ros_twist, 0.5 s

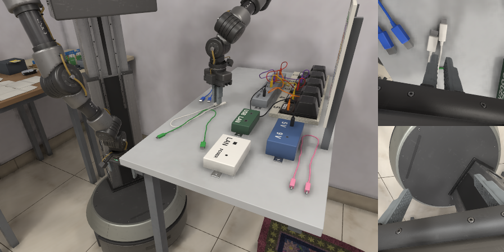R 130 -71 506, -20 6 -98, -76 -64 11, 110. L 331 310 835, 0 -1 -100, 99 10 0, 12. Base. Camera 1084 -253 1239, -76 43 -48, 51 86 -4

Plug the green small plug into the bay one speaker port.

right_twist: {linear: {x: 0.000, y: 0.000, z: 0.000}, angular: {x: 0.00, y: 0.00, z: 0.00}}
right_gripper: {position: 0.110}
left_twist: {linear: {x: 0.000, y: -0.013, z: -0.040}, angular: {x: 0.01, y: 0.00, z: 0.00}}
left_gripper: {position: 0.012}
cmd_vel: {linear: {x: 0.000, y: 0.000}, angular: {z: 0.000}}
